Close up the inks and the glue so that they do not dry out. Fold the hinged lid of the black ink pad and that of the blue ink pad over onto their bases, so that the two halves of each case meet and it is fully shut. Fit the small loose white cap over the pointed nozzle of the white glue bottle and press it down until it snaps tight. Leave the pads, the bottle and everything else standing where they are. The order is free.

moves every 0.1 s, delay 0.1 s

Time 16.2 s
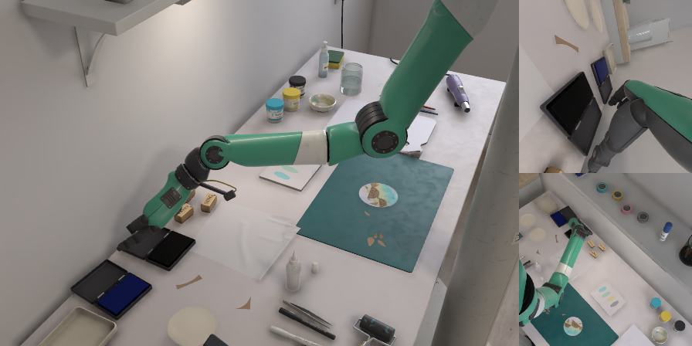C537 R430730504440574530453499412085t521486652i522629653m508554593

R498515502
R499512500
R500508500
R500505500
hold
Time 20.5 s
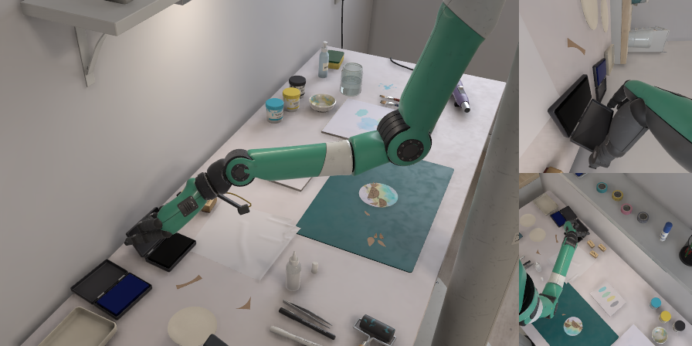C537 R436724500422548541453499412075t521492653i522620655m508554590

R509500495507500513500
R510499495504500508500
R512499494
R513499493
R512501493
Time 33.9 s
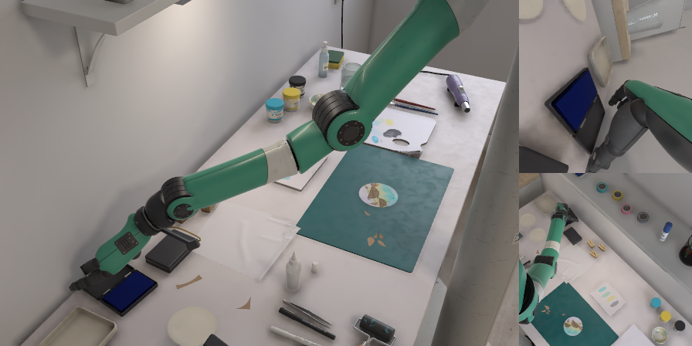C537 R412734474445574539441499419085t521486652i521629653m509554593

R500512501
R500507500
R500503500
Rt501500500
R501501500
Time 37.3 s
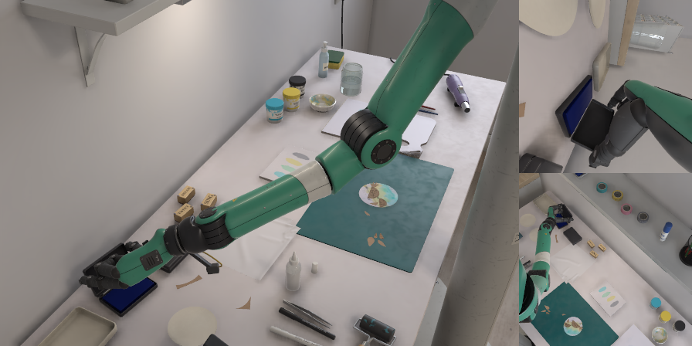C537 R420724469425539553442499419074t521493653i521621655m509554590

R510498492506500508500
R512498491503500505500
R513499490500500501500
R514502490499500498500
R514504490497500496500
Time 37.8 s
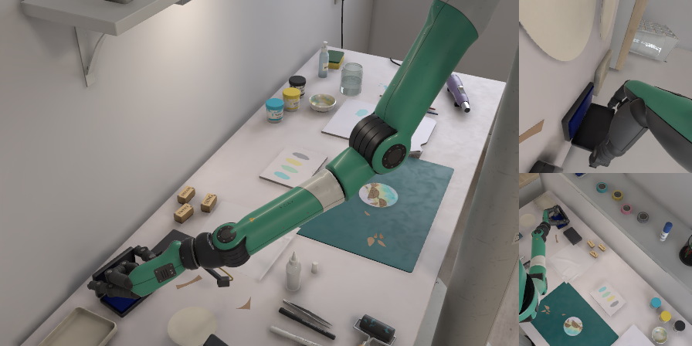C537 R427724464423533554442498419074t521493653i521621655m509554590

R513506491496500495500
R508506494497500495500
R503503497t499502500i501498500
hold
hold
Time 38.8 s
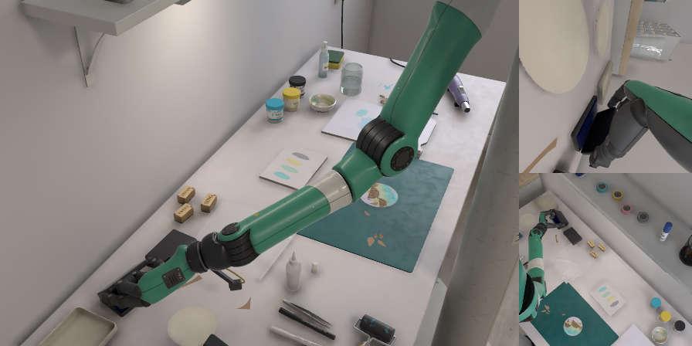C537 R433729459430549551441500419075t521493653i521622654m509554590

R506511496494500491500t500497500i500502500
R505511497494500492500t500497500i500503500
R503510497495500493500t500497500i500504500m500500501
R502509498496500494500m500500502
R502506497497500496500
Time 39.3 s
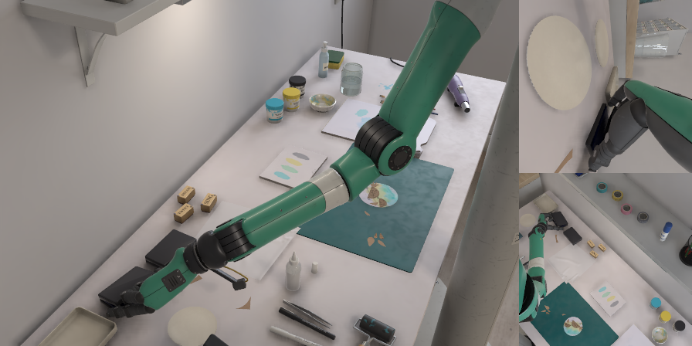C537 R435735457437563546441500419082t521488652i522627654m509554592

R503504496498500498500
R504503496499500499500m500500501
R504502497t500501500
R503500497
R503499497
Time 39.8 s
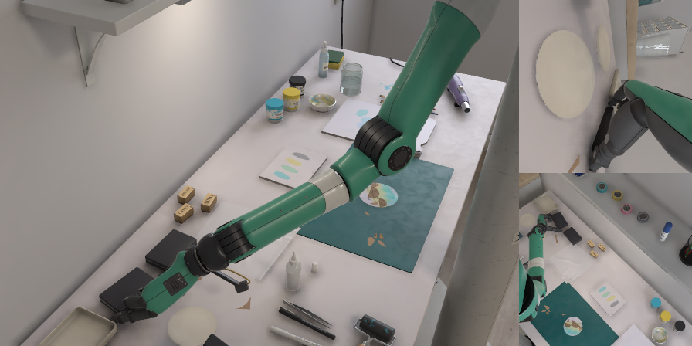C537 R437736455438564545441500419081t521489652i522627654m509554593

R503500498
R504500497
R507498496
R509497495
R507499497
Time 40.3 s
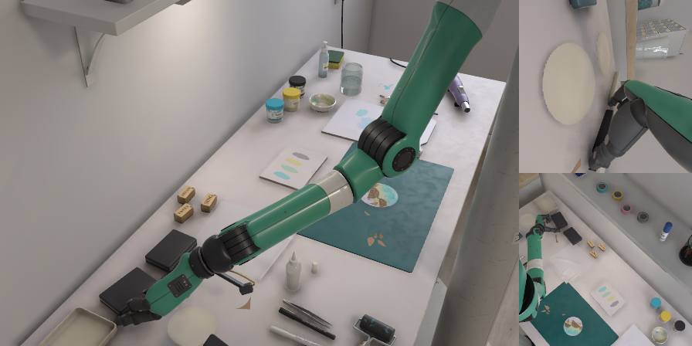C537 R440736453438564545441500419081t521489652i522627654m509554593

hold
hold
hold
R506490499499499500500t500509501i500494501
R514481498499498500500t500514501i500489501
R524477500499497500500t500514500i500488500
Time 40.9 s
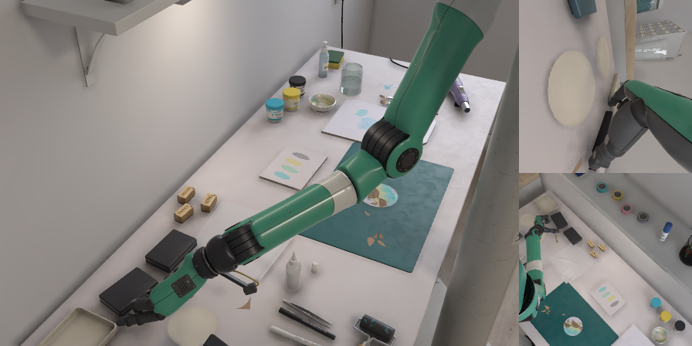C537 R443733453437564544442499418073t521494653i522621655m509554593

R532475502499497500500t500511500
R540475505498496500500t500511500i500493499
R544476508498495500500t500514500i500489500
R546478512498494500500t500512500i500487500
R547479515498494501500t500510500i500488500
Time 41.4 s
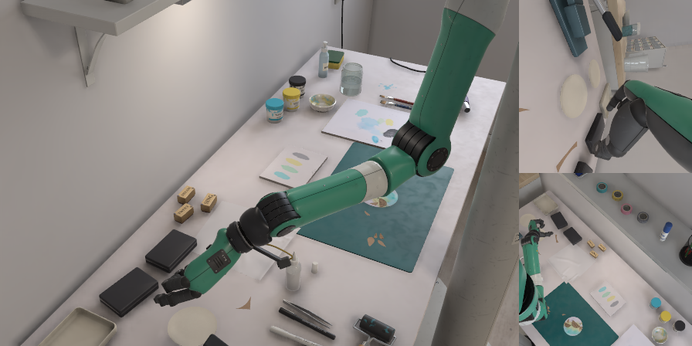C537 R463719455434566536450496414044t521515653i522605655m509554593

R547482516498493501500t500508500i500488500
R547484516498493501500t500499500i500498500
R548486517498493501500t501509499i501489499m500500498
R549489516498493501500t500501500i500496500m499500500
R549493515498492501500t500503500m500500501
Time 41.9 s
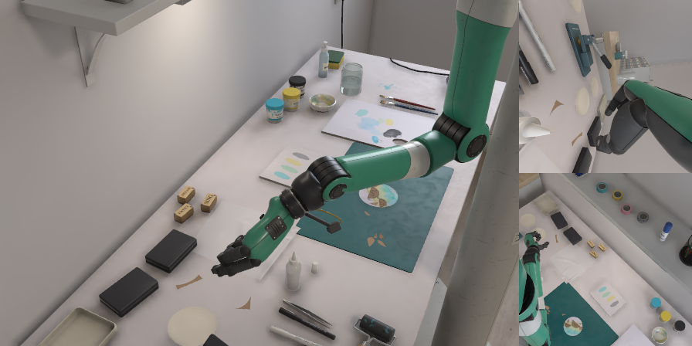C537 R493709463428566521464491407025t522526653i522588654m508554592

R550496514498492501500t500505499i500495499m500500501
R551500514498493501500t501516497i502485497m500500496
R550506514498493501500t500501500i500498500m500501500
R548513515498494501500t500495501i499506501m500500501
R545519517498496501500
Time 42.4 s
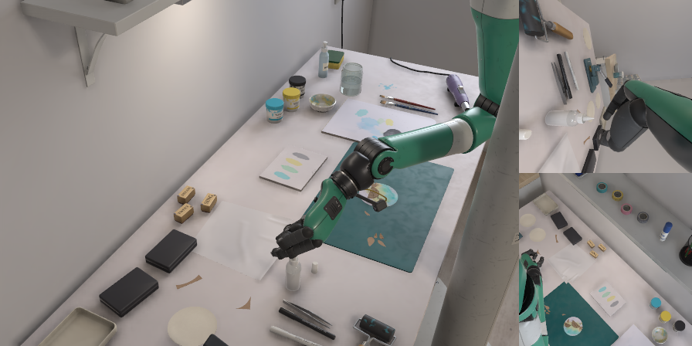C537 R517710470425565509477486404015t522533652i523582654m508555591

R536524518498497501500
R526526517498499502500
R516523514
R509519511500501501500
R504511506
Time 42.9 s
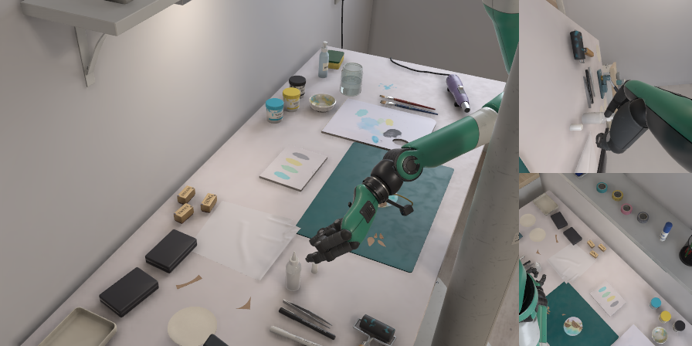C537 R533722478423563505480483404024t522527653i522589654m509554593

hold
hold
hold
R500505501t500506500i501496500
R501512501
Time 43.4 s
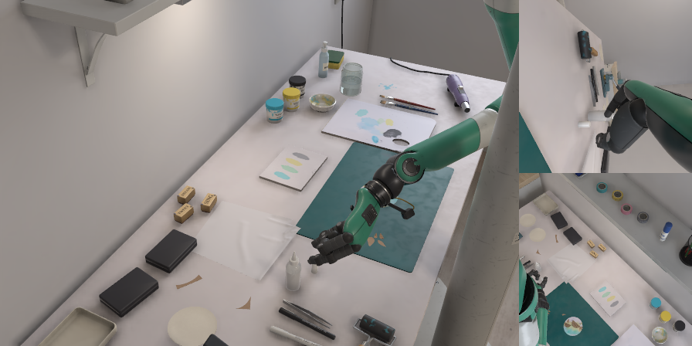C537 R533724479423563505479483404023t522528653i522588654m509554593

R501516500i500496500
R501517500t500504500i500497500
R501516500t500504500i500497500
R501513501i500496500
R500509500t499503500
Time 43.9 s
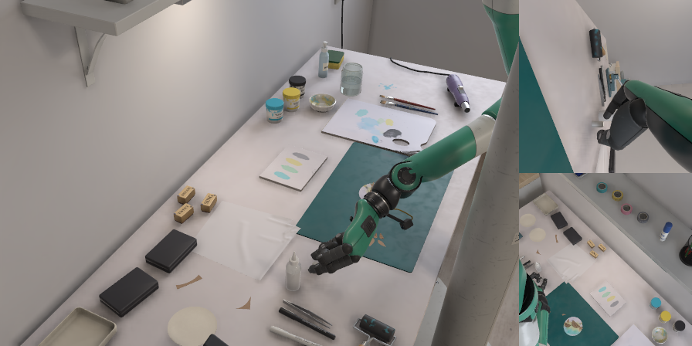C537 R534733479423563506479483404013t522535653i523583654m509554593

R500505500t499504500i500496500
R500502500i501496500
Rt500504500i500496500
Rt500504500i500496500
Rt500504500i500496500
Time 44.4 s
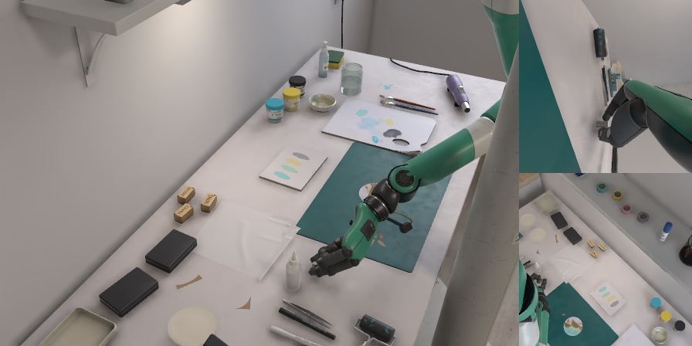C537 R534734479423563505479483404003t521541653i524576655m509554593

Rt500504500i500496500
Rt500504500i500496500
Rt500499500i500501500
Rt501503499i501497499m500500499
Rt501507498i501493498m500500496
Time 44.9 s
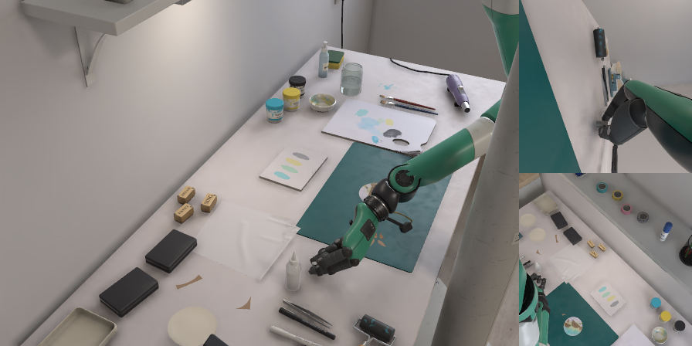C537 R534734479423563505479483404001t521543653i524575655m509554592

Rt501510497i501490497
Rm500500496
Rt501509497m500500496
Rm500500496
Rm500500496
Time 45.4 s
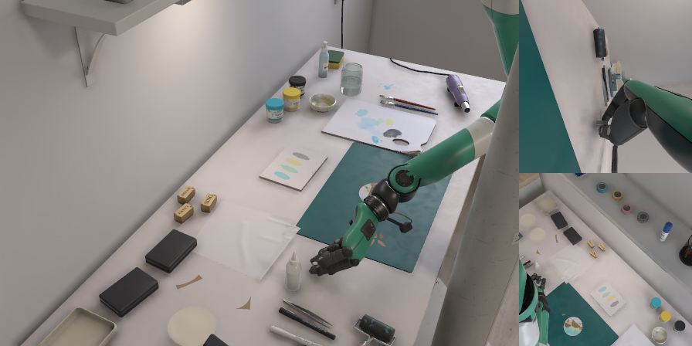C537 R534734479423563505479483404000t522545653i524573655m509555585

Rm500500496
R500500500
Rm500500496
R500498500
R500490500
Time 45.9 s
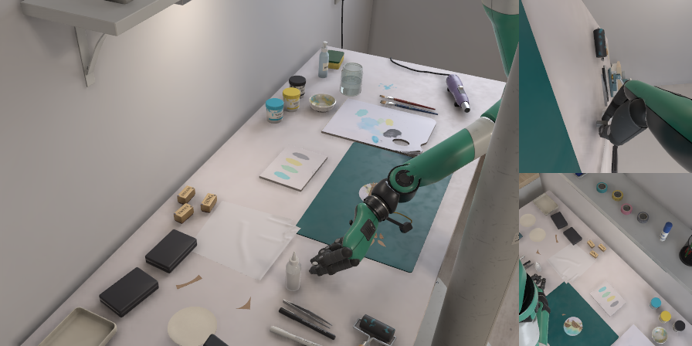C537 R534734479423563506479483404000t522545653i524573655m509555580

R500480500499499500500m500501498
R499471499500497500500
R498464497500496500500
R496459495500496500500
R493457492500495500500
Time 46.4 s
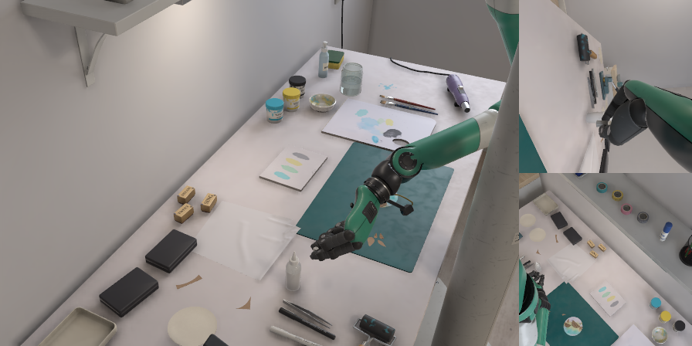C537 R533717478423563501485483403000t522545653i524573655m509556578

R486460488500495500500
R480466484500495500500
R477478482500496500500
R478490483499497500500
R484500488
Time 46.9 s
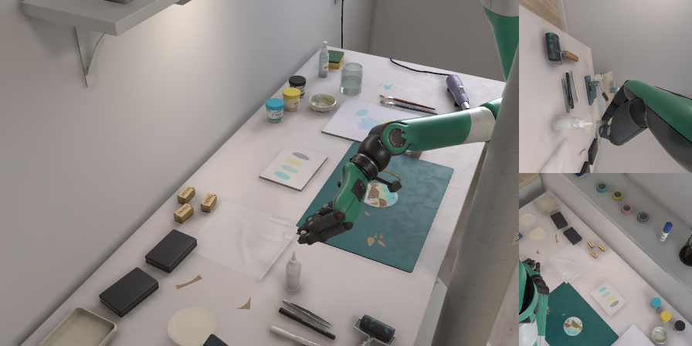C537 R523702469423563495492483402000t522545653i524573655m509556578

R491506493500499500500
hold
hold
hold
R500500500
R500501500
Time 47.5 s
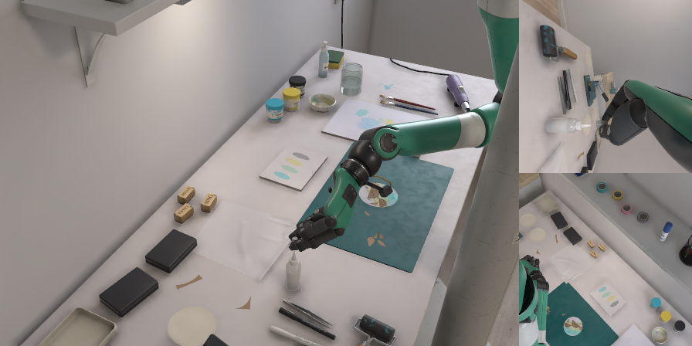C537 R521704468423563494493483402000t522545653i524573655m509556578

R500502502
R500504504
R501508503
R500512501
R500512500
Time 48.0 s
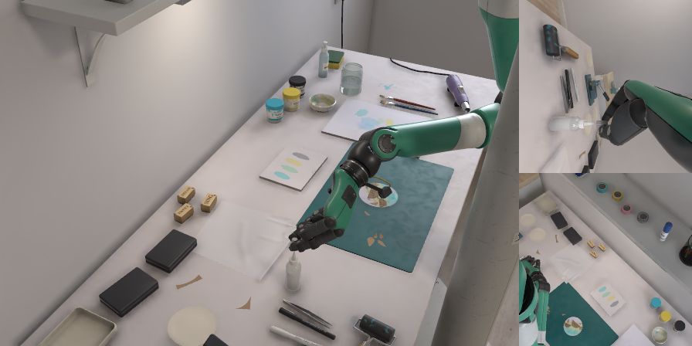C537 R521707469423563494493483402000t522545653i524573655m509556578

R500511500
R500509500
R500507500
hold
hold
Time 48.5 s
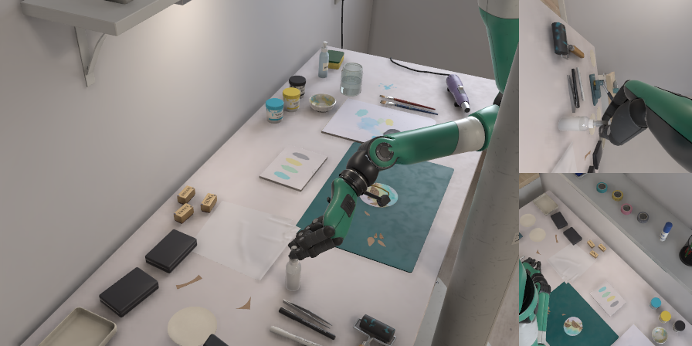C537 R521712469423563494493483402000t522545653i524573655m509556578

hold
R500501500t501513496i502486495m500500501
R500503500t501517494i503482493
Rt501518494i503481493
R500502500t502518494
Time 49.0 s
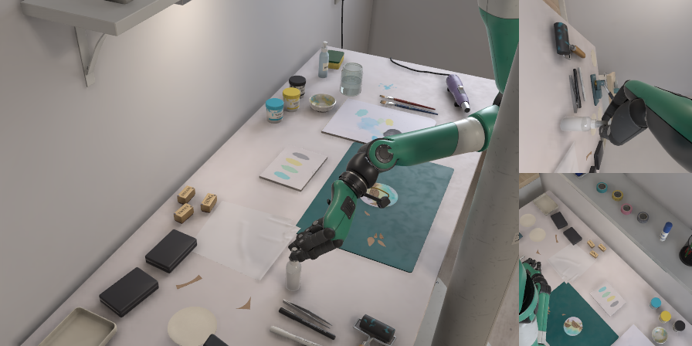C537 R521713469423563494493483402000t521545652i524572654m509556579

R500503500
R500504500
R500506500
R501507500
R501506501
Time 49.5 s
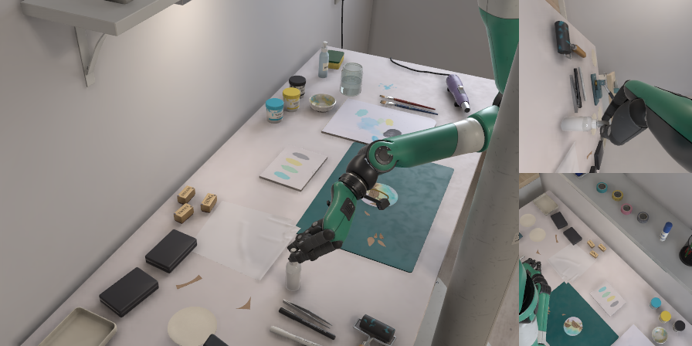C537 R521714469423563494493483402000t519546652i524573654m509556579

hold
R500503500t506517494m500500499
R500501500
hold
hold
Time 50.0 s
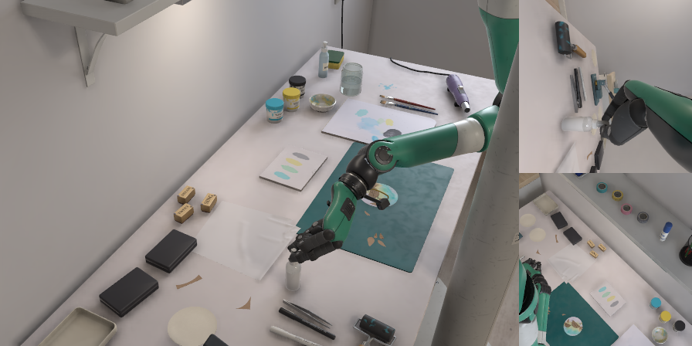C537 R521714469423563494493483402000t520546652i524573654m509556578

R500500500t504513496i503486495
R501499500t501504499i501495499
Rt500499500i500501500
R500500500i499501500
Rt500498500i500502500
R500499500t500498500i500502500
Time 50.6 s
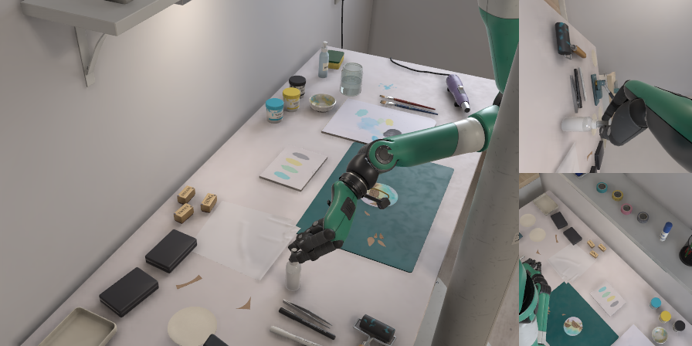C537 R521713469423563494493483402002t520543653i524575655m509556578

R500494500t500493500i499506500m500500502
R500489500t501488500i498511499
R502483500t501483501i498515500m500500507
R504477500t501481501i498518500m500499510
R508470500t501481500i499518500m500498509
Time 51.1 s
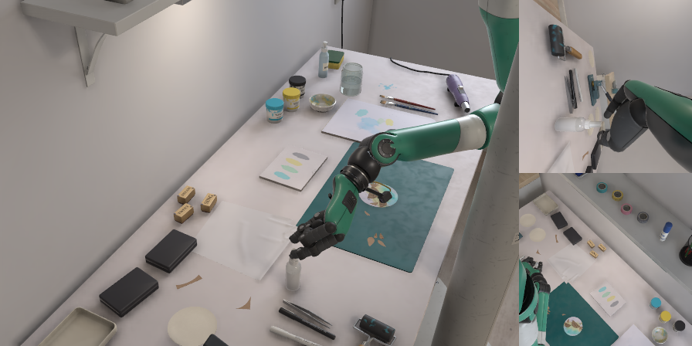C537 R522706469423564494493483402027t521526653i522592655m509555585

R512466499t501481500i500518500m500500507
R514469499t500482500i500518500m500500504
R515475499t500482500i500517500
R513481499t500484500i500516499
R511487499t500486499i500514498
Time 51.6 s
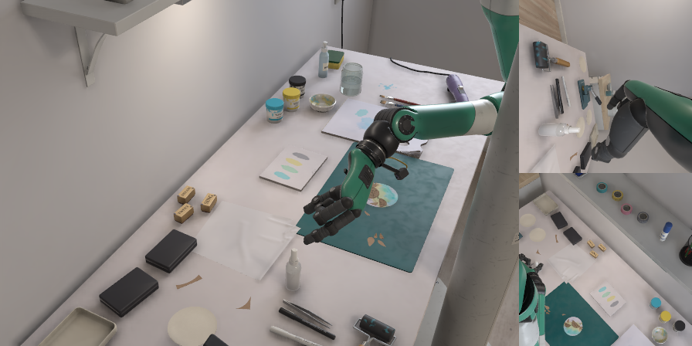C537 R529691468423564495493483402070t521497654i521621655m509554592

R506493499t500489498
hold
hold
hold
hold
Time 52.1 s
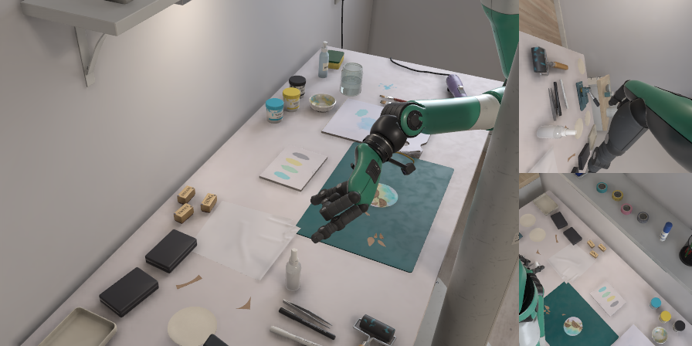C537 R531689468423563494493483402085t521486652i521629653m509554592

hold
hold
hold
hold
hold
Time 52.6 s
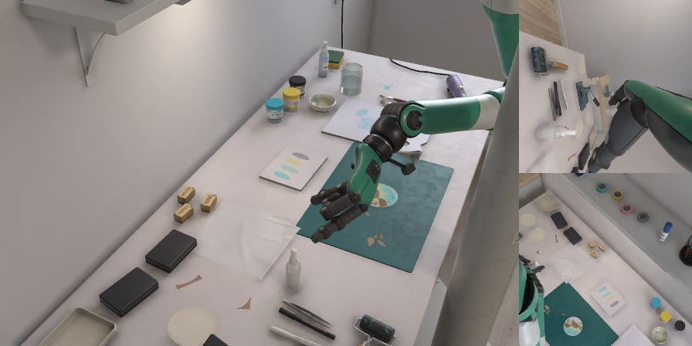C537 R531689468423563494493483402085t521486652i521629653m509554592

hold
hold
hold
hold
hold
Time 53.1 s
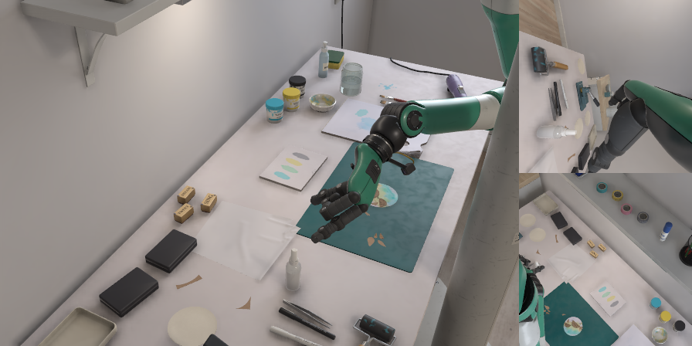C537 R531689468423563494493483402085t521486652i521629653m509554592

done
